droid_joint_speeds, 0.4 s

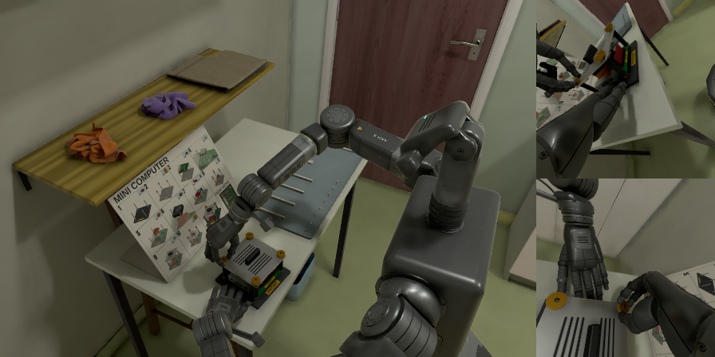R joints 100 17 -107 90 82 -39 21, 504 71 99, 1 1 -100, 53 85 1, 11, tips 10 33 123, 25 56 125, 2 60 126, -10 42 56, -22 42 51. L joints 40 58 -54 110 77 -47 -40, 431 187 -10, 19 -2 -98, -27 96 -7, 30, tips 55 -104 74, 27 -143 97, 4 -153 102, -18 -145 97, -40 -123 85. Torso joints 250. Base. Camera 43 653 990, 37 -67 -64, -87 -49 0

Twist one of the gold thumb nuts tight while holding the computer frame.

[-0.03, -0.02, 0.08, 0.12, -0.50, -0.26, 0.80, 1.00, 0.003, 0.000, -0.001, 0.000, 0.000, 0.000, 0.000, 0.000, 0.000, 0.000, 0.004, -0.002, 0.000, 0.000, 0.000, 0.01, 0.01, 0.01, 0.01, 0.00, -0.01, 0.01, 0.84, 0.000, 0.000, 0.000, 0.000, 0.000, 0.000, 0.000, 0.000, 0.000, 0.000, 0.000, 0.000, 0.000, 0.000, 0.000, -0.005, 0.000, 0.000, 0.000]
